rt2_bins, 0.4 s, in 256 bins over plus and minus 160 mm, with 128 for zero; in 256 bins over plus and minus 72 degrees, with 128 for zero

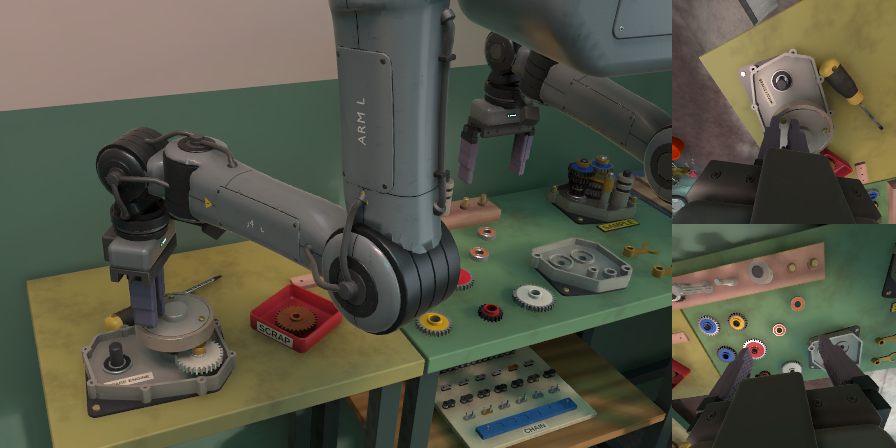R 429 -221 156, 0 0 -100, 0 -100 0, 94. L 304 384 103, 0 0 -100, 84 -55 0, 14. Base. Camera -480 511 682, 78 -38 -50, -41 -91 5

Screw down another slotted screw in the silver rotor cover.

0 128 128 128 128 128 128 0 128 128 121 128 128 181 216 128 128 128
